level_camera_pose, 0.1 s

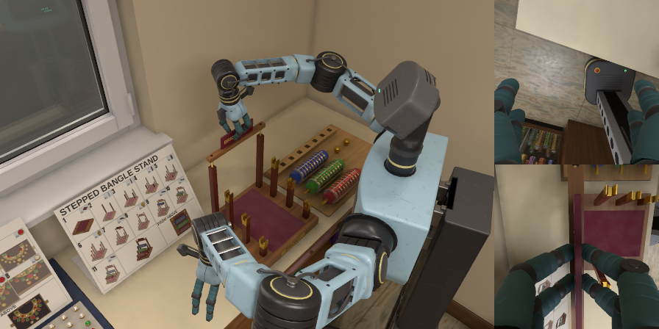R -31 823 1078, 13 98 14, 72 0 -69, 0, tips 19 -7 130, 19 9 131, -19 9 130, -19 -7 131. L -75 919 579, 0 100 0, 43 0 90, 112, tips 19 66 131, 19 -66 131, -19 -66 131, -19 66 131. Base. Camera 1174, 0 66 75, 100 0 0
R492706520513598514572500431000t500500500i500500500m500500500r500500500 L481730395500600500543500590112t500500500i500500500m500500500r500500500 B500500500

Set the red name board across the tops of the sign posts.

R492706520513598513572500430000t500519490i500468479m500470479r500529480
